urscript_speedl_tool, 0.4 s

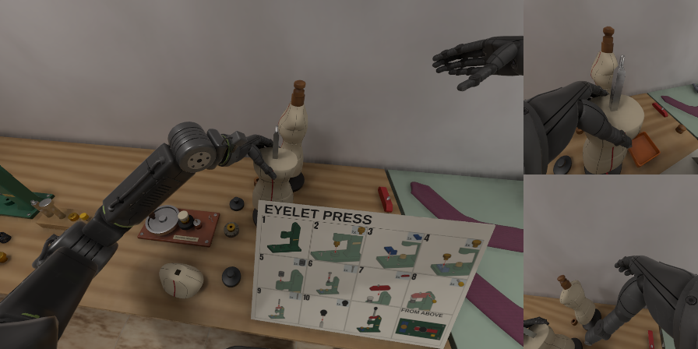R 337 157 404, -79 59 18, 22 0 98, 81, tips 13 -22 96, 18 101 97, 4 102 98, -11 102 95, -24 98 78. L 28 351 373, 72 68 -11, -17 2 -98, 78, tips 15 1 106, 18 -89 104, 2 -90 106, -12 -88 102, -24 -84 88. Base. Camera 600, 0 73 69, 100 0 0

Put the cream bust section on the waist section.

speedl(in_tool([0.000, 0.000, 0.000, 0.00, 0.00, 0.00]), a=5) # right
rq_move(0) # right
set_thumb([0.000, 0.000, 0.000]) # right
set_index([0.000, 0.000, 0.000]) # right
set_middle([0.000, 0.000, 0.000]) # right
set_ring([0.000, 0.000, 0.000]) # right
set_little([0.000, 0.000, 0.000]) # right
speedl(in_tool([0.000, 0.000, 0.000, 0.00, 0.00, 0.00]), a=5) # left
rq_move(9) # left
set_thumb([0.001, 0.095, 0.003]) # left
set_index([0.003, -0.043, -0.009]) # left
set_middle([-0.003, -0.040, -0.003]) # left
set_ring([-0.004, -0.018, -0.003]) # left
set_little([0.000, 0.000, 0.000]) # left
set_base([0.000, 0.000, 0.000])
